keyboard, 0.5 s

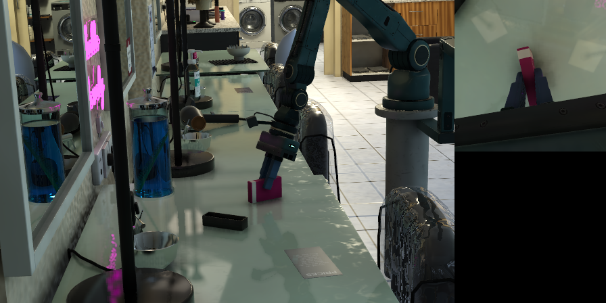R 73 520 1779, -35 92 -20, -48 0 88, 15. Camera 1309, -1 24 97, 100 4 0

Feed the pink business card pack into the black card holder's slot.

> a20 r49 s35 i1 e11 l2 x15
